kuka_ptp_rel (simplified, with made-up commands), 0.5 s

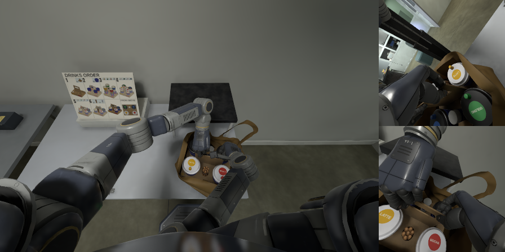R joints 85 -50 -45 114 0 -51 -41, 380 -156 216, 5 20 -98, 97 -25 0, 0, tips 15 40 124, 25 53 125, 6 52 125, -11 42 56, -22 42 51. L joints -14 59 -72 33 86 -100 -153, 405 -56 212, -5 -20 -98, 97 -25 0, 0, tips 13 -38 124, 23 -51 125, 6 -51 124, -10 -43 56, -22 -42 51. Torso joints 835. Base. Head 0 56. Camera 106 0 884, 56 0 -83, 0 -100 0

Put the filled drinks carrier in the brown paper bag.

R: PTP_REL {A1 -1.64, A2 -3.33, A3 1.56, A4 0.51, A5 -3.33, A6 6.34, A7 6.10}
R: SET_thumb({thumb_x 1.1, thumb_y 0.0, thumb_z 0.2})
R: SET_index({index_x 0.0, index_y -1.6, index_z 0.1})
L: PTP_REL {A1 -5.24, A2 2.23, A3 -0.41, A4 -7.74, A5 -0.27, A6 -2.02, A7 -8.67}
L: SET_thumb({thumb_x -1.3, thumb_y 0.0, thumb_z 0.0})
